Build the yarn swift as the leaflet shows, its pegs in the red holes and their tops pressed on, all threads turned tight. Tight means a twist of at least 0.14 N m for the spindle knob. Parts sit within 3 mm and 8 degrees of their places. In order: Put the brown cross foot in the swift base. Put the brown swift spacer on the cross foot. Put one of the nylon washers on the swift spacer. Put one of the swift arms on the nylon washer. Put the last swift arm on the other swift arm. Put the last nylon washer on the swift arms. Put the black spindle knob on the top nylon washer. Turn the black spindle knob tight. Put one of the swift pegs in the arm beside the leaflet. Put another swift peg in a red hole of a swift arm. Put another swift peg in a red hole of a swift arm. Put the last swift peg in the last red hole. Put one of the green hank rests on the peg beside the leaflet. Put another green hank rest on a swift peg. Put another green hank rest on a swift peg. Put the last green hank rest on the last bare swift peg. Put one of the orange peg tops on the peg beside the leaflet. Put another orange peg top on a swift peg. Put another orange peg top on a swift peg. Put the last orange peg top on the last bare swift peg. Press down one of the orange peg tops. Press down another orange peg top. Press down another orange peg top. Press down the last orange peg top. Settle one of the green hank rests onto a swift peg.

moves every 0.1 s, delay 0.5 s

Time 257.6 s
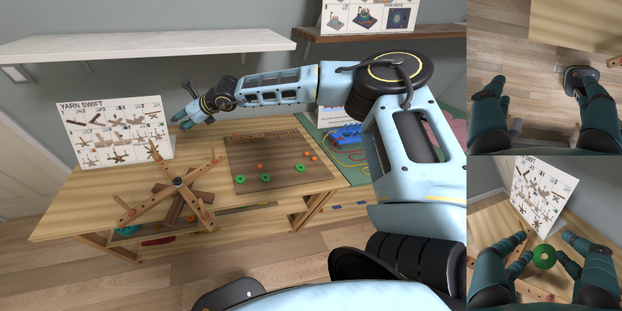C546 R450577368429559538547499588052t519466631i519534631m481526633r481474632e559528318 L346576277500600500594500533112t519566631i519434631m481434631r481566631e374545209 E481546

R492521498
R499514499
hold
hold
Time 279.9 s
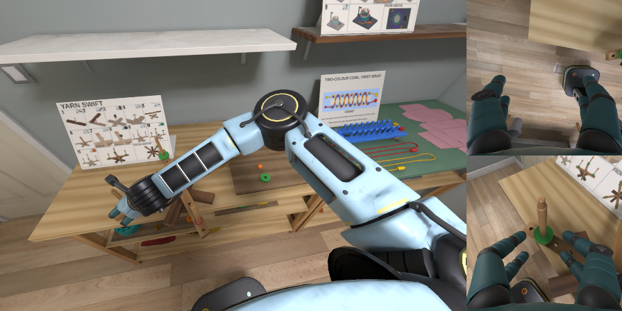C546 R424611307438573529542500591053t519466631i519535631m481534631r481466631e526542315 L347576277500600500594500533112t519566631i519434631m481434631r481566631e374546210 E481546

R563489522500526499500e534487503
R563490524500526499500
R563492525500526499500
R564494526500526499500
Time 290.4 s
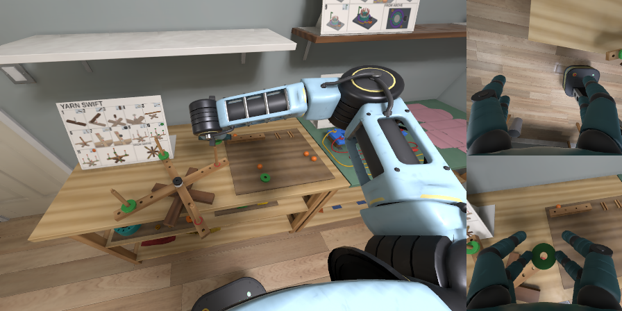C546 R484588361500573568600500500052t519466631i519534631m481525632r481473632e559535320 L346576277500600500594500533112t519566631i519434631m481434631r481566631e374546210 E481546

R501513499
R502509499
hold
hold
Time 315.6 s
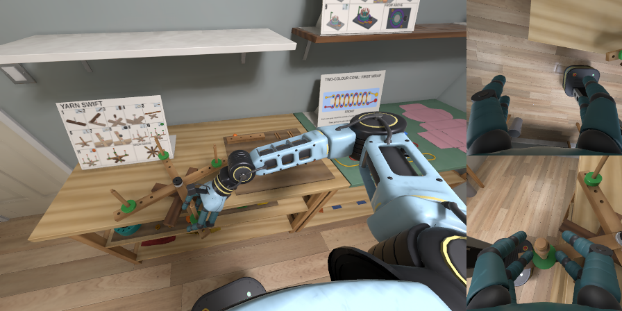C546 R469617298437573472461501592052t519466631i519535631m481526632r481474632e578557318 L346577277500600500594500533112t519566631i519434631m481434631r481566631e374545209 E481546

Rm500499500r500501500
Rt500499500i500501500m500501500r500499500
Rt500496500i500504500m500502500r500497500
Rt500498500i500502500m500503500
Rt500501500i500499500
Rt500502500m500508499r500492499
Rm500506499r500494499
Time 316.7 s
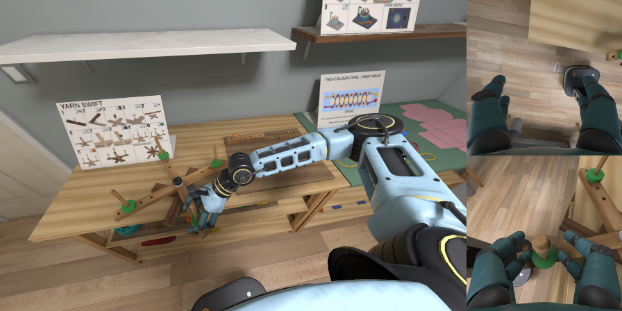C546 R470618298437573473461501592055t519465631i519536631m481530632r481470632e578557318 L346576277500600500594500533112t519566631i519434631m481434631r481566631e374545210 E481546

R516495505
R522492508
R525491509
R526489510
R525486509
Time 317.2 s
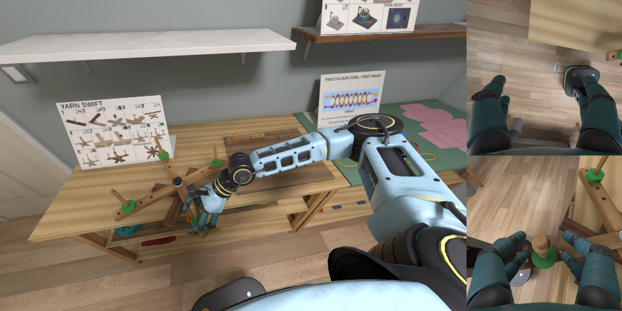C546 R470618298437573473461501592053t519465631i519535631m481535631r481465631e578557318 L346576277500600500594500533112t519566631i519434631m481434631r481566631e374545210 E481546

R521483504
R516481499
R511483495
R507488494
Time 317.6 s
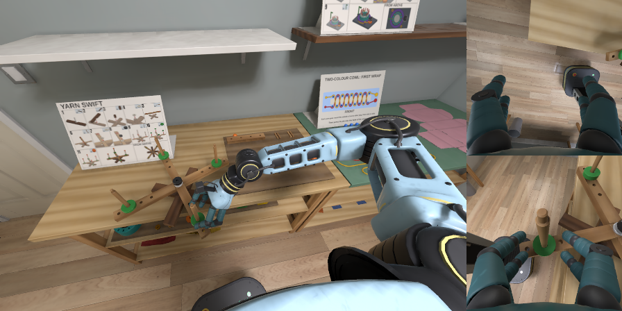C546 R476615301437573473461501592053t519465631i519535631m481535631r481465631e587556314 L346576277500600500594500533112t519566631i519434631m481434631r481566631e374545210 E481546

R504498494
R503507496
R502509497
hold
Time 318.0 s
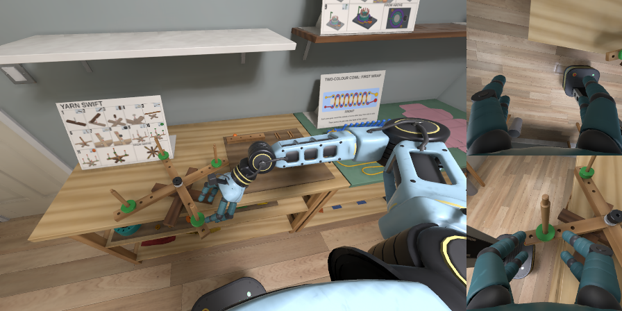C546 R483610302437573473461500592053t519465631i519535631m481535631r481465631e593554310 L346576277500600500594500533112t519566631i519434631m481434631r481566631e374545210 E481546

R501502499
hold
hold
hold
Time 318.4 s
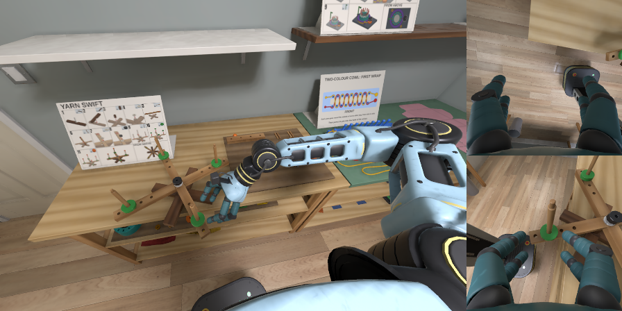C546 R484609301437573473461501592053t519465631i519535631m481535631r481465631e594555309 L346576277500600500594500533112t519566631i519434631m481434631r481566631e374545210 E481546

hold
B506494505
B515483513
B525472521
B533464527
B537460530
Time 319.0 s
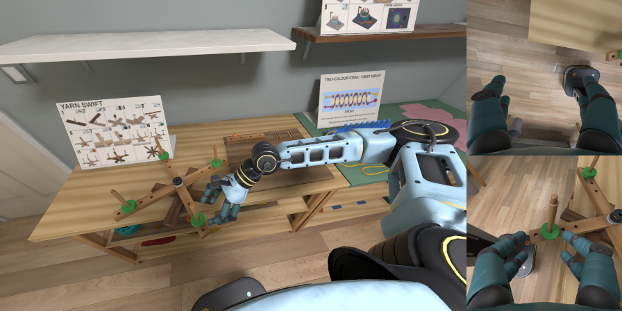C546 R484610301437573473461501592053t519465631i519535631m481535631r481465631e594555309 L346576277500600500594500533112t519566631i519434631m481434631r481566631e374545210 E481546

B537459530
B534463528
B527471523
B517482515
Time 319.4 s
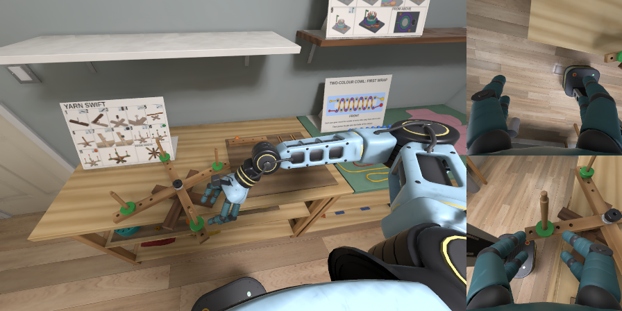C546 R485610302437573473461500592053t519465631i519535631m481535631r481465631e596555314 L347576278500600500594500533112t519566631i519434631m481434631r481566631e376545213 E481546

B507493506
hold
hold
hold
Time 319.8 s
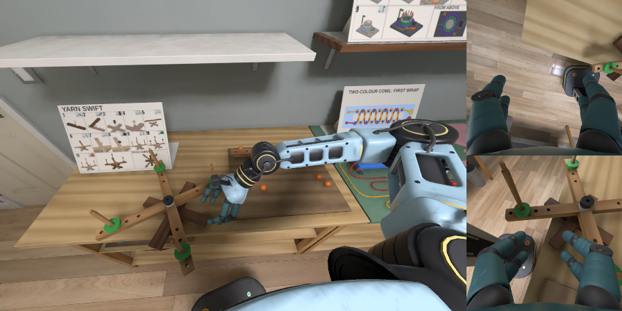C547 R484610300437572472461501592053t519465631i519535631m481535631r481465631e593555310 L346576277500600499594500533112t519566631i519434631m481434631r481566631e374545209 E481546

hold
hold
hold
hold
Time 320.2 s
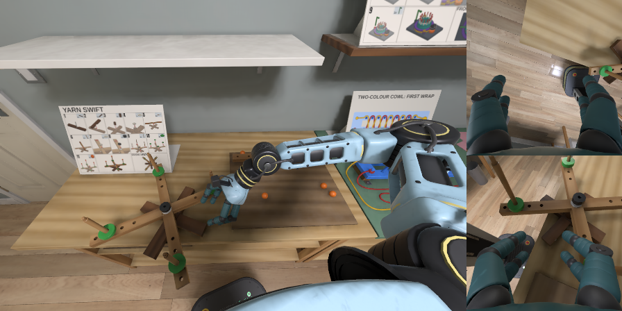C546 R484610300437573473461500592053t519465631i519535631m481535631r481465631e594555309 L346576276500600500594500533112t519566631i519434631m481434631r481566631e374546209 E481546

hold
hold
hold
R511500503500501500500
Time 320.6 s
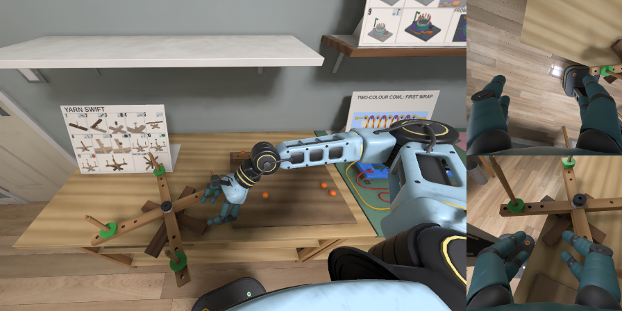C546 R484610301437573472461501592053t519465631i519535631m481535631r481465631e594555309 L346576277500600500594500533112t519566631i519434631m481434631r481566631e374545209 E481546

R522500507500504500500
R535499512500509500500
R543499516501514499500
R549500520501519498500
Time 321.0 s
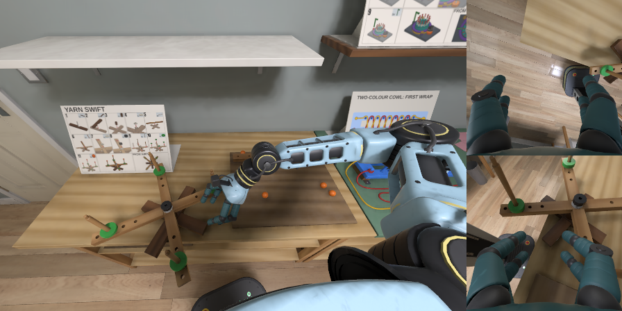C546 R484610301437573473461501592053t519465631i519535631m481535631r481465631e594555309 L346576277500600500594500533112t519566631i519434631m481434631r481566631e374545210 E481546

R552502525501522498500
R553503529500524498500
R555504531500525498500
R556504530500525497500
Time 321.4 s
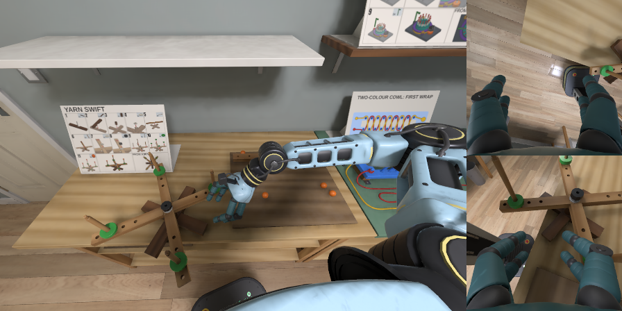C546 R492610304435573477467501594053t519465631i519535631m481535631r481465631e603555301 L346576277500600500594500533112t519566631i519434631m481434631r481566631e374545210 E481546

R558503528500525497500
R559501525500524497500e514499446
R559500522500524498500
R558499518500525498500
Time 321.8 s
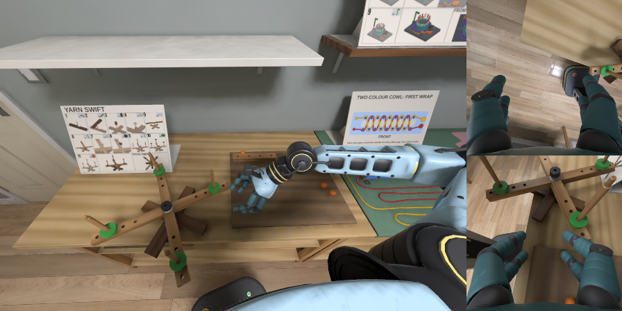C546 R511611314433574496495500600053t519465631i519535631m481535631r481465631e615554284 L346576277500600500594500533112t519566631i519434631m481434631r481566631e374545210 E481546

R556499515499525498500
R555498512499525498500
R553497511499525498500e500497461
R552497511499525498500e498498465
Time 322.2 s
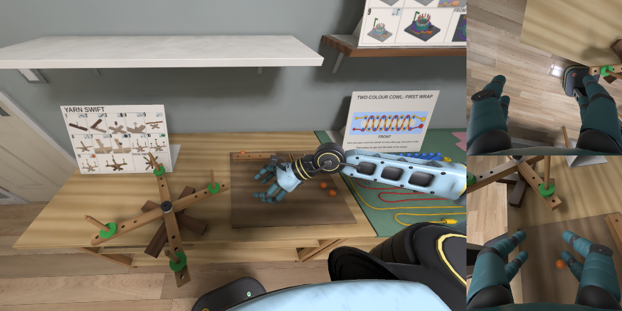C546 R528612323436576513520500598053t519465631i519535631m481535631r481465631e621553266 L346576277500600500594500533112t519566631i519434631m481434631r481566631e374545210 E481546

R551498512499525497500e497498471
R552498515499525498500e496498478
R553499518499525498500e497498485
R554501520499524498500
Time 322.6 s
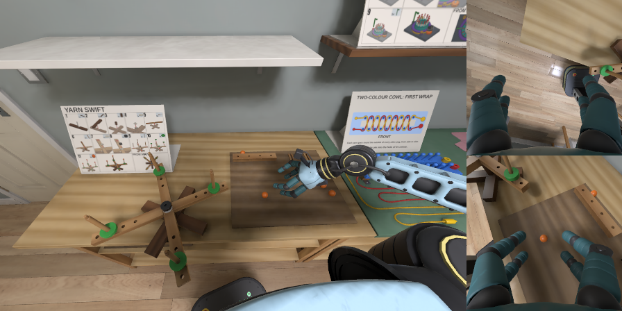C546 R546611328443577529547501588053t519465631i519535631m481535631r481465631e622552250 L346576277500600500594500533112t519566631i519434631m481434631r481566631e374545210 E481546

R554504520499524498500
R553510520498525498500
R551516520498525498500e502499504
R545524517499523498500
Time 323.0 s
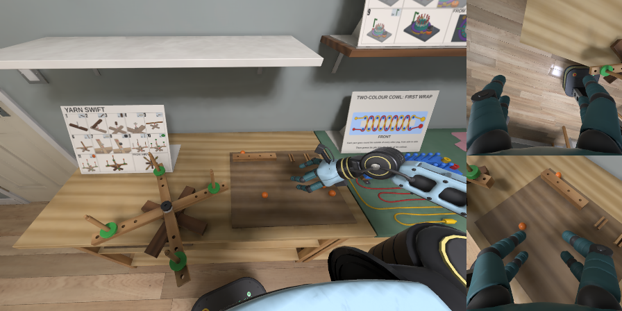C546 R564611333455579543570501571053t519465631i519535631m481535631r481465631e621551242 L346576277500600500594500533112t519566631i519434631m481434631r481566631e374545210 E481546

R537531514499521499500
R525536509499516499500
R515536505500511499500
R507530502
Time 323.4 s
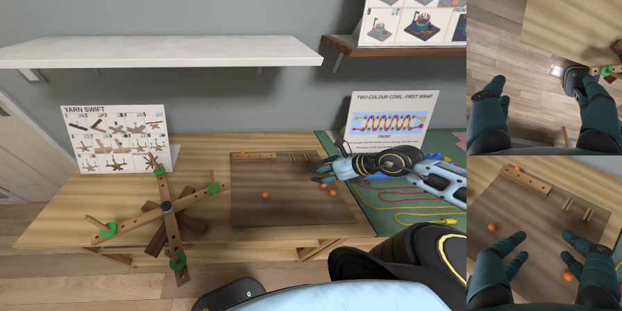C546 R582612340470580552587501549053t519465631i519535631m481535631r481465631e621550241 L346576277500600500594500533112t519566631i519434631m481434631r481566631e374545210 E481546

R503522500
R501512499
R501506498
hold
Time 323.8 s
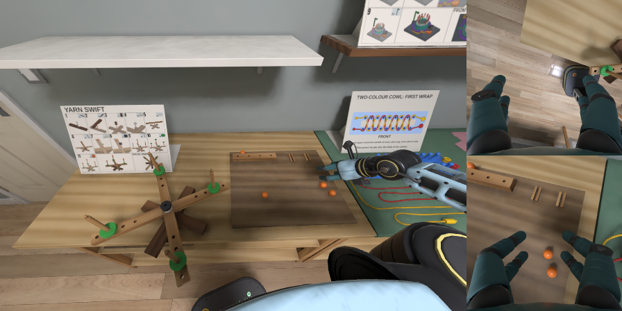C546 R594623345483581556596501528053t519465631i519535631m481535631r481465631e622551246 L346576277500600500594500533112t519566631i519434631m481434631r481566631e374545210 E481546

hold
hold
hold
hold
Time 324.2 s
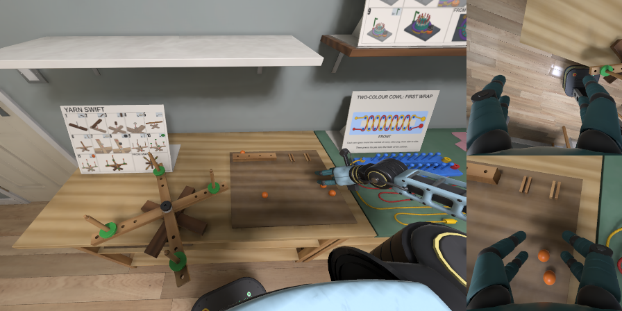C546 R595630346485581557597500525053t519465631i519535631m481535631r481465631e622551248 L346576277500600500594500533112t519566631i519434631m481434631r481566631e374545210 E481546

R499499499
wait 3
R500500500t500505500i500495500m500495500r500505500
hold
Rt500505500i500495500m500495500r500505500
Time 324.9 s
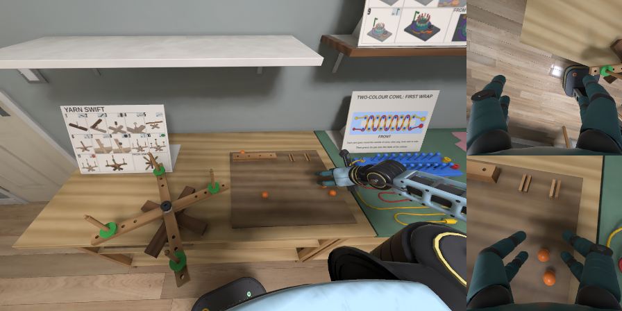C546 R595630345486581557597500525053t519465631i519535631m481535631r481465631e622551248 L346576277500600500594500533112t519566631i519434631m481434631r481566631e374545210 E481546

Rt500505500i500495500m500495500r500505500
Rt500501500i500499500m500499500r500502500
Rt500508498i500488497m500488497r500512497
R500501499t500502500i500497500m500497500r500503500
R500508498t500507499i500490498m500490498r500510498
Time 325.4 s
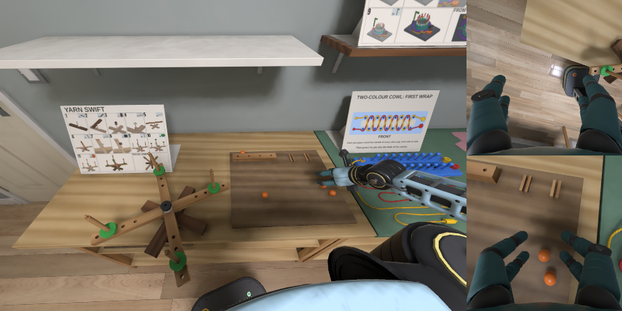C546 R595630346486581557597500525045t519469631i519531631m481532631r481469631e622551249 L346576277500600500594500533112t519566631i519434631m481434631r481566631e374545210 E481546

R499516498499500500500t500498501i500503501m500502501r500497501e500506506 Le500500500
R499521498
R499520499
R500514499
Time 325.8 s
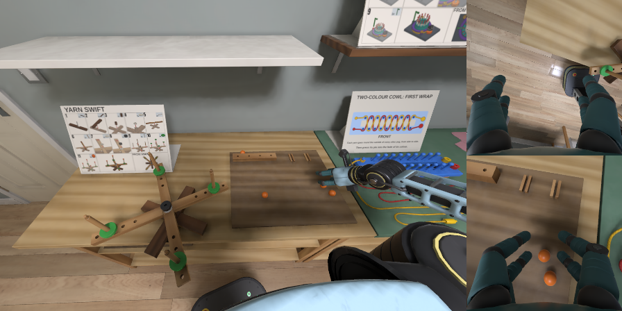C546 R595630346486581557597500525033t519475631i519524630m481525630r481476630e622551249 L346576277500600500594500533112t519566631i519434631m481434631r481566631e374545210 E481546

hold
Rm500501500
hold
hold
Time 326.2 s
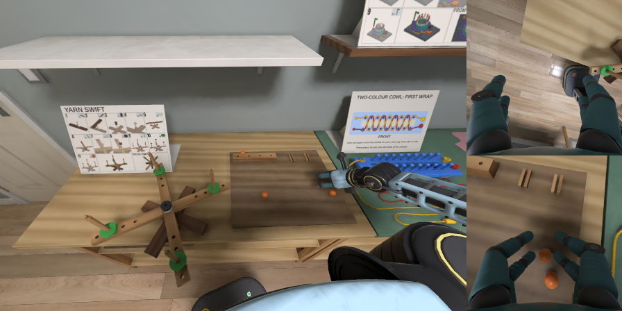C546 R594636345485582556597500525033t519475631i519524631m481524631r481475631e622553251 L346576277500600500594500533112t519566631i519434631m481434631r481566631e374545210 E481546

Rm500491501r500509501
hold
Rm500491500
R501500499m500493499r500509500
Rm500491499r500511499
